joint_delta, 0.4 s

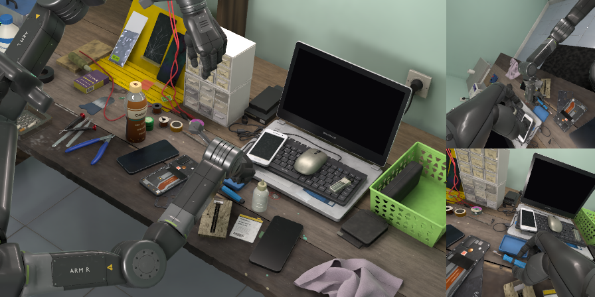R joints 85 -12 -49 53 53 -69 19, 621 201 52, -21 27 -94, 80 60 0, 10, tips 15 29 124, 16 64 125, 6 44 74, -10 40 66, -22 39 59. L joints -24 140 63 69 134 -85 -40, 555 259 338, 5 20 -98, -43 89 16, 16, tips 15 -25 124, 15 -68 126, 6 -44 74, -10 -40 67, -22 -39 60. Torso joints 129. Camera 329 -1141 1264, 16 76 -63, 99 -15 7

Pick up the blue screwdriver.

R512506428443569568475499t500500500i500501500m500501500r500500500l500500500 L498500499501500502500500t500500500i501500500m500500499r500500500l501500500
